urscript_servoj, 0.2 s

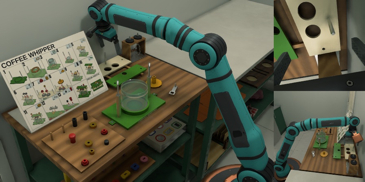R joints -20 26 63 -14 93 97, 874 237 124, 4 -23 -97, 98 21 -1, 110. Base. Camera -349 951 847, 66 -48 -58, -58 -81 0
servoj([-0.3449, 0.4556, 1.1006, -0.2374, 1.6193, 1.7010])
rq_move(0)
set_base([0.000, 0.000, 0.0000])

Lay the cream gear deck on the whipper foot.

servoj([-0.3451, 0.4506, 1.2115, -0.2382, 1.5139, 1.7271])
